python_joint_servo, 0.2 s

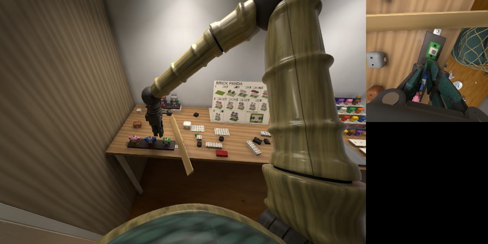R joints 135 17 40 115 -54 -50 -7, 633 -26 874, -1 0 -100, -95 32 1, 12. Torso joints 520. Base. Head -16 41. Camera 130 -23 1377, 72 -21 -66, -28 -96 0
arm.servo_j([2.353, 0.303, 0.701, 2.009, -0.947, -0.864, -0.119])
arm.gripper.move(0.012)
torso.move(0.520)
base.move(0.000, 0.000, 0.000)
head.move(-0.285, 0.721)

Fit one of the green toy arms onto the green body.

arm.servo_j([2.355, 0.291, 0.686, 2.015, -0.956, -0.842, -0.083])
arm.gripper.move(0.000)
head.move(-0.283, 0.721)
